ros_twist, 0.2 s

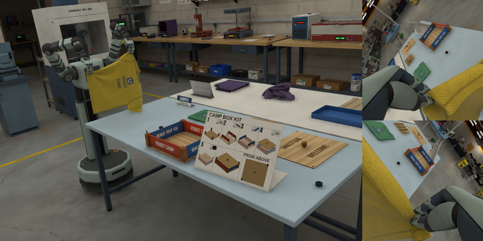R 506 -198 1193, 0 -1 -100, 100 -3 0, 0, tips 12 31 106, 19 42 105, 3 41 105, -11 38 102. L 515 152 1278, -1 0 -100, -100 2 1, 0, tips 12 -32 106, 17 -43 106, 4 -43 106, -10 -38 103. Base. Camera 2724 -1248 1613, -72 60 -34, 67 74 -10

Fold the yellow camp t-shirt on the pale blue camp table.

right_twist: {linear: {x: -0.012, y: 0.001, z: 0.098}, angular: {x: 0.00, y: 0.00, z: 0.00}}
right_gripper: {position: 0.000}
right_thumb: {thumb_x: 0.000, thumb_y: 0.000, thumb_z: 0.000}
right_index: {index_x: 0.000, index_y: 0.000, index_z: 0.000}
right_middle: {middle_x: 0.000, middle_y: 0.000, middle_z: 0.000}
right_ring: {ring_x: 0.000, ring_y: 0.000, ring_z: 0.000}
left_twist: {linear: {x: -0.012, y: 0.001, z: 0.099}, angular: {x: 0.00, y: 0.00, z: 0.00}}
left_gripper: {position: 0.000}
left_thumb: {thumb_x: 0.000, thumb_y: 0.000, thumb_z: 0.000}
left_index: {index_x: 0.000, index_y: 0.000, index_z: 0.000}
left_middle: {middle_x: 0.000, middle_y: 0.000, middle_z: 0.000}
left_ring: {ring_x: 0.000, ring_y: 0.000, ring_z: 0.000}
cmd_vel: {linear: {x: 0.000, y: 0.000}, angular: {z: 0.00}}
